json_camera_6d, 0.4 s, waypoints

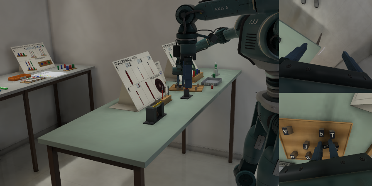R 278 -55 2086, 4 97 26, -100 4 3, 20. L 157 -44 1022, 4 96 27, -8 27 -96, 110. Base. Camera 543, -4 -96 -27
{"right": {"position": [0.278, -0.055, 2.086], "rotation": [-0.015, 0.259, -0.966, -0.999, 0.036, 0.025], "gripper": 0.020}, "left": {"position": [0.157, -0.044, 1.022], "rotation": [0.996, -0.015, -0.086, -0.079, 0.269, -0.960], "gripper": 0.110}, "base": [0.000, 0.000, 0.000]}

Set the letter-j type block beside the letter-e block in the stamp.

{"right": {"position": [0.278, -0.059, 2.085], "rotation": [-0.017, 0.261, -0.965, -0.999, 0.026, 0.025], "gripper": 0.000}, "left": {"position": [0.157, -0.043, 1.022], "rotation": [0.996, -0.015, -0.087, -0.079, 0.269, -0.960], "gripper": 0.110}, "base": [-0.001, -0.001, 0.000]}
